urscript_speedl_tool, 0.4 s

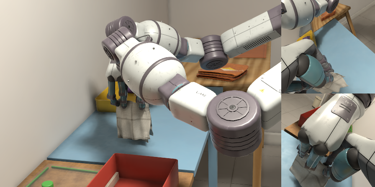R -95 492 1338, 0 100 -1, -26 -1 -97, 0, tips 22 45 153, 30 62 155, 5 56 152. L -24 490 1316, 1 100 0, -27 0 -96, 0, tips 21 -46 153, 31 -63 155, 4 -61 154. Base. Camera 645, -2 33 94, 100 6 0

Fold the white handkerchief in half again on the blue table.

speedl(in_tool([0.001, 0.001, 0.007, -0.20, -0.01, 0.00]), a=5) # right
rq_move(255) # right
set_thumb([0.000, 0.000, 0.000]) # right
set_index([0.000, 0.000, 0.000]) # right
set_middle([0.000, 0.000, 0.000]) # right
speedl(in_tool([-0.001, 0.001, 0.007, -0.20, 0.00, 0.00]), a=5) # left
rq_move(255) # left
set_thumb([0.000, 0.000, 0.000]) # left
set_index([0.000, 0.000, 0.000]) # left
set_middle([0.000, 0.000, 0.000]) # left
set_base([0.000, 0.000, 0.000])
